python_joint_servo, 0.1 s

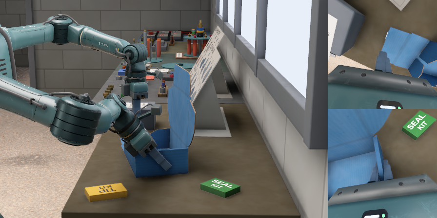R joints 73 37 -93 109 -149 73 -97, 535 -120 832, 66 0 -75, 0 -100 -1, 9. L joints 98 42 -108 88 -84 78 -130, 517 236 869, 1 0 -100, 11 -99 0, 0. Torso joints 337. Base. Camera 253 -1442 1305, 20 95 -23, 98 -21 0
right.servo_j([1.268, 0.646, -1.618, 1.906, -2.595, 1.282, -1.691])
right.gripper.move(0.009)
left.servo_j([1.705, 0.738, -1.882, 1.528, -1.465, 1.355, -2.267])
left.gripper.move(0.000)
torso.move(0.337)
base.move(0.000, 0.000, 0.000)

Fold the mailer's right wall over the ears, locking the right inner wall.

right.servo_j([1.240, 0.649, -1.638, 1.899, -2.637, 1.272, -1.668])
right.gripper.move(0.007)
left.servo_j([1.651, 0.753, -1.892, 1.505, -1.497, 1.308, -2.438])
